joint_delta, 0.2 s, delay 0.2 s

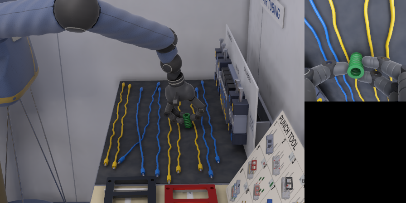R joints 109 39 -125 106 -47 1 -10, 822 -180 36, 23 20 -95, -94 28 -17, 17, tips 0 -22 158, 15 21 160, -15 13 159. Torso joints 647. Base. Camera 774 -1791 821, -5 91 -40, 100 4 -3

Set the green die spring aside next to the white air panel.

R539555498504472535463484t500506499i500494498m500496499 T501 B500500500
